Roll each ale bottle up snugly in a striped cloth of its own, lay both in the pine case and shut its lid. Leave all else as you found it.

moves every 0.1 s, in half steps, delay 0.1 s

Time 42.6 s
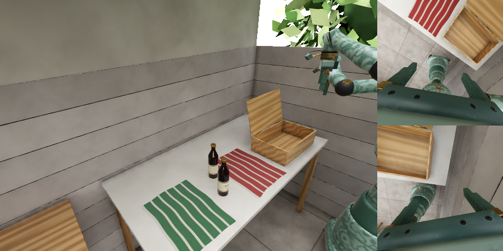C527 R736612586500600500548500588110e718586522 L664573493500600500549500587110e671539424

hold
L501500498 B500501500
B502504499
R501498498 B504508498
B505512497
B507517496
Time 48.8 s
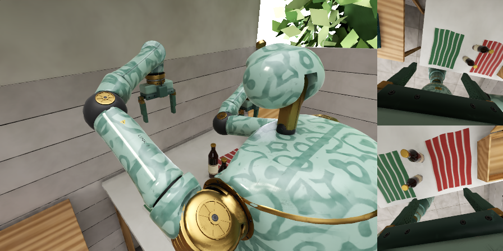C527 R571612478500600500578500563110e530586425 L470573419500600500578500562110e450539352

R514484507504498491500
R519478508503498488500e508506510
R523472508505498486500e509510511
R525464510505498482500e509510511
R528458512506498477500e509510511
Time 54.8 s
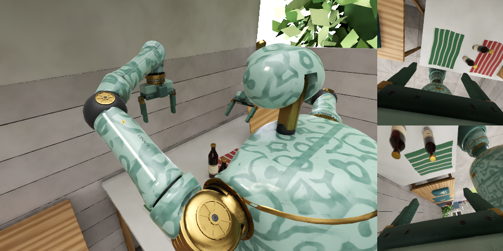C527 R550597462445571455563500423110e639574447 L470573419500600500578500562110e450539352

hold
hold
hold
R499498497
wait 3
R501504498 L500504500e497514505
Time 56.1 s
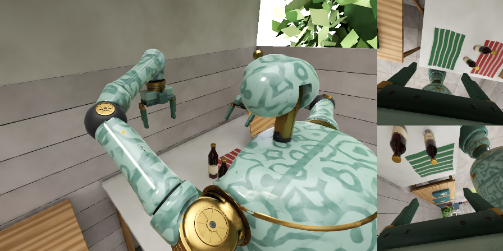C527 R550604462445571455563500422110e639581447 L469580419500600500578500562110e448546353

R500550500e499554504 L492564509497500498500e491554510
R500548500e499552504 L492560509498500496500e489554512
R498546499e499552504 L494560508498500496500e489554512
R498540499e499548504 L496554507e491550510
R500540500e499546504 L494556508497500498500e491552513
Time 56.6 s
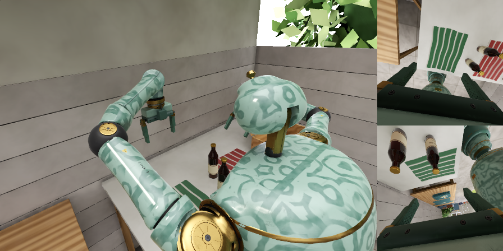C527 R550619462445571455563500422110e639598449 L467599422503600497578500562110e445562356

R501538498e501546503 L493552507e491552513
R501542498e501548503 L493556507497500498500e491554513
R501544498e501550503 L492562509497500498500e488556514
R501540498e501544503 L492558509497500498500e490552515
R501538498e501542503 L494554508497500498500e490550515
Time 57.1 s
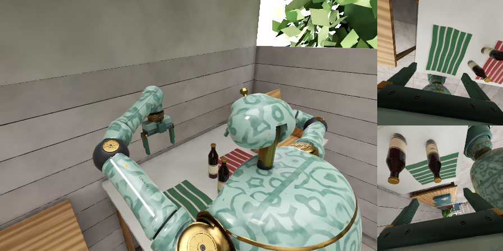C527 R550630462445571455563500422110e639610449 L465614425505600494578500562110e442576360

R501534498e501540503 L496550507497500498500e491548513
R501530498e499540504 L494544506e492544512
R501516498e499536504 L495528504498500499500e494532508
Re499520502 Le498514503
R502498497
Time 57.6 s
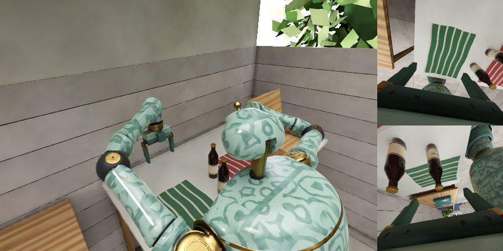C527 R550636462445571455563500422110e639619450 L463623426506599492578500562110e441585362

hold
hold
hold
R504522501496504507500 L493506478
R513546499491510513500 L489510452
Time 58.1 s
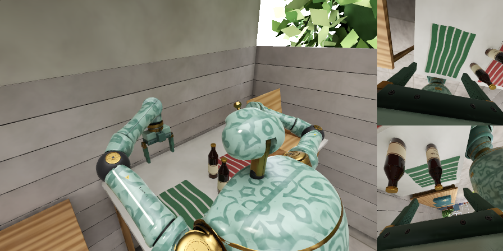C527 R550636462445571455563500422110e639618450 L464623426506599492578500562110e441585362

R522572500487516520500 L482514430502500501500
R527590504483520525500 L478514422503500502500
R529602507481522528500 L477516417503500502500
R523602506484522528500 L478516418
R507600500488522525500 L477518417502500501500
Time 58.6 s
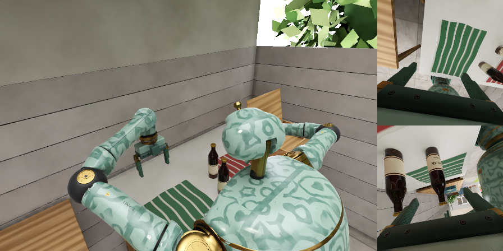C527 R556658463426550456551500414110e649612440 L458627407504600495578500562110e429587346

R492592494490518522500 L477518417503500502500
R482566490494510513500 L475518416e471522418
R481538489497504505500 L478518415502500501500e475526416
R487516491 L478518415501500503500e481524414
L478516415501500503500e488522414
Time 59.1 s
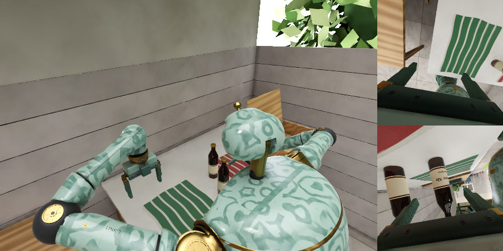C527 R553676461415537461541500409110e647618442 L452632386503600499578499562110e421592324

L478516415501500503500
L477516419502500501500
L481514432
L487510448
R500500500 L493506471499498502500
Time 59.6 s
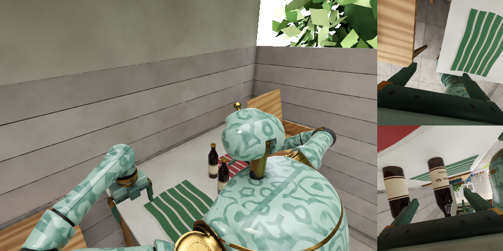C527 R553676461415537462541500409110e647618442 L446636365501600501578499562110e419599300

hold
hold
hold
R482506490
R465514481
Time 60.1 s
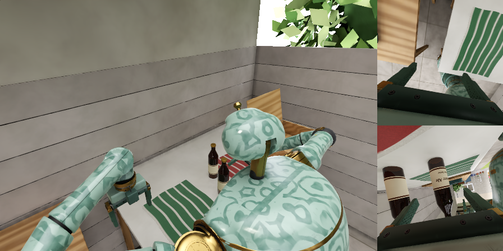C527 R552676460415537462541500409110e647619443 L446636364500600500578500563110e420600299

R449522475
R444524472
R449522472
R456518475
R465516481
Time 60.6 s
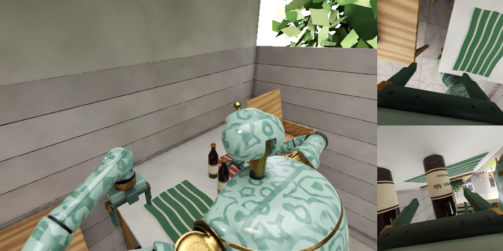C527 R539681454415537461541500409110e643625446 L446636364500600500578500563110e420600299

R471512485
R475510488
R478508490
R486506493
hold
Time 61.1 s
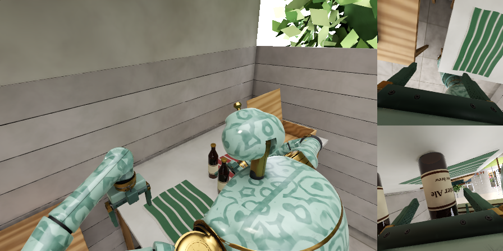C527 R532684451415537462541500409110e639631449 L446636364500600500578500563110e420600299

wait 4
R502500501
hold
hold
hold
R500498500500500500460
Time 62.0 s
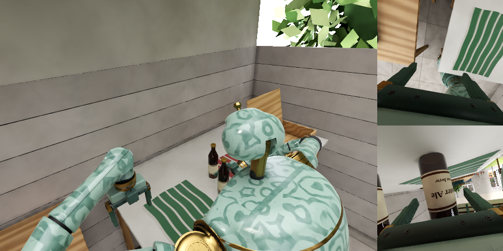C527 R532685451415537462541500409110e638631449 L446636364500600500578500563110e420600299

R500498500500500500460
R500500500500500500460
R500500500500500500460
R500500500500500500460
R500500500500500500490
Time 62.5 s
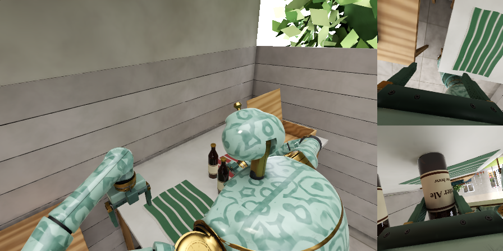C527 R532685451415537462541500409058e638631449 L446636364500600500578500563110e419600299

R500500500500500500490
R500500500500500500490
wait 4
R498474499
R495444497501500498500
R486410488504498493500
R479396478507496486500
R470406470513492473500
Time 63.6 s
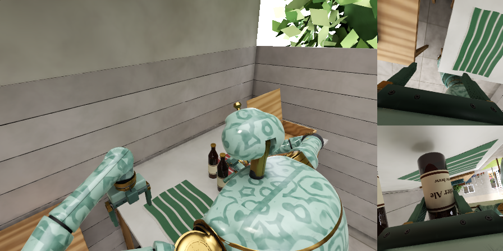C527 R531675450417540462542500409058e640627448 L446636365500600500578500563110e419600299

R464428468518490459500e460492534
R462452470522492452500e429496551
R461466471527492453500e409494559
R462478470527492453500e386490561
R462484467527492453500e370478557
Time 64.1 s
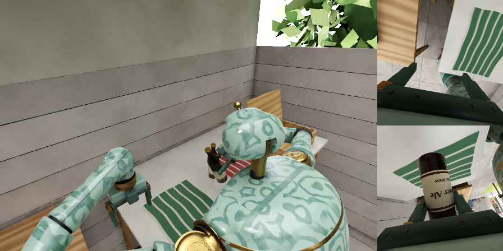C527 R522659443440572467548500412058e627623458 L446636364500600500578500563110e420599299

R462490467528490451500e357464548
R463496465530490452500e349450533
R461500464530490452500e346440517
R461504464531490454500
R459510465531490454500
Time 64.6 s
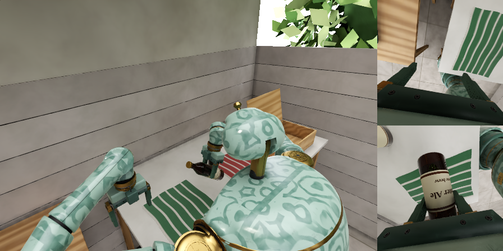C527 R511658434483598489555500417058e582610468 L446636364500600500578500563110e420599299

R455518463533490455500
R453524459532490456500
R451530458530490460500
R457530464524492468500
R467524473517494478500
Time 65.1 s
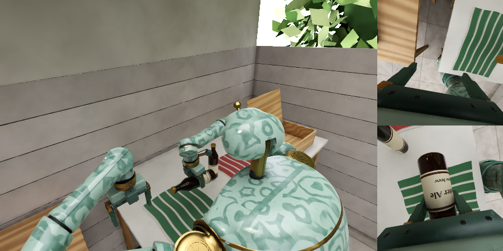C527 R499665425523596518562500421058e544600452 L446636364500600500578500563110e420599299

R484514484
R496504492502498497500
hold
hold
R501516498
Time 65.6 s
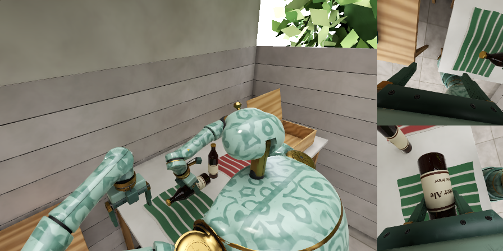C527 R496668422529593524563500423058e538600448 L446636364500600500578500563110e420599299

R501542498
R500570500
R501590498
R501600498
R501598498e492576497
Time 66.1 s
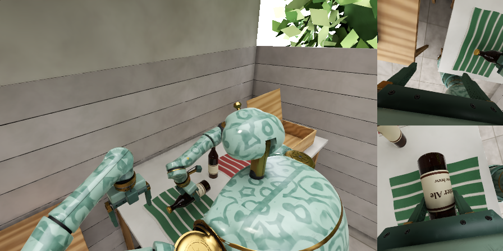C527 R496685422530593523563499422058e536613448 L446636364500600500578500563110e419600299

R501582498e496564495
R502562497
R501538498
R501524498
R501510498
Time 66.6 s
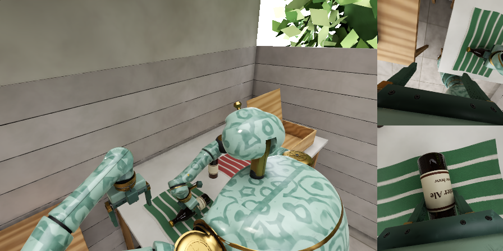C527 R496702422529593523563500422058e535624447 L446636364500600500578500563110e420599298

hold
hold
R500496500500500500500
hold
hold
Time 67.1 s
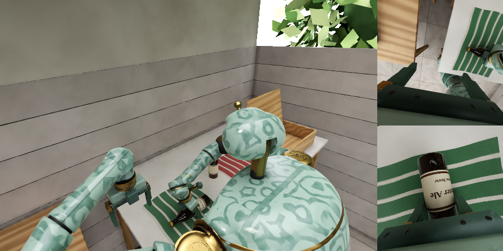C527 R496703422529593524563500422058e535624447 L446637364500600500578500563110e420599299

hold
hold
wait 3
R501496498500500500521 L501498498500502500460
R501498498 L501498498500500500460
L502500501500500500460
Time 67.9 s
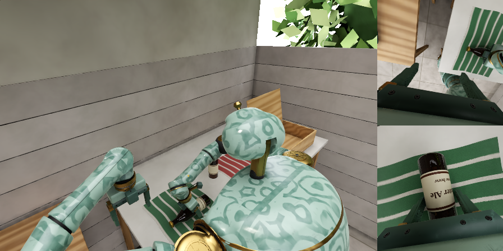C527 R496702422529593524563500422079e535624447 L446636364500600500578500563071e420599298

L502500501500500500469
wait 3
R500500500
hold
R496488495
R491470489
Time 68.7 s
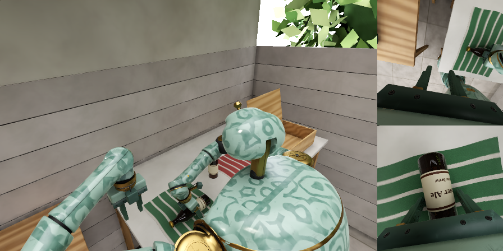C527 R496703422529593524563500422079e535623446 L446636364500600500578500563040e420599299

R486450485499494502500 L506504499
R487438487498488503500 L516514501
R498440492495474504500 L528526505
R517454497491460506500 L539538510
R530466499490450508500 L547546513
